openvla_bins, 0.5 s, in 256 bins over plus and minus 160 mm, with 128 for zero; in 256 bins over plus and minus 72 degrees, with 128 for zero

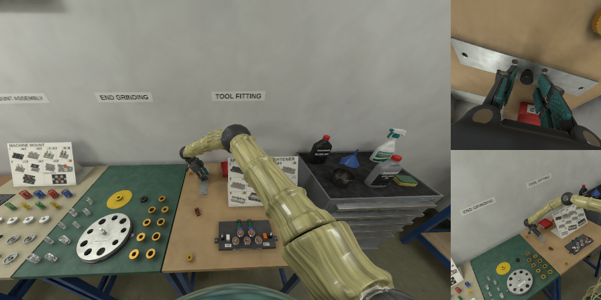R -149 187 1078, 43 73 53, -3 -58 81, 42. Base. Head -17 36. Camera 1697, 0 -81 -58

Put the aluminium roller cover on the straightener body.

128 127 127 128 128 128 30 128 128 128 128 128
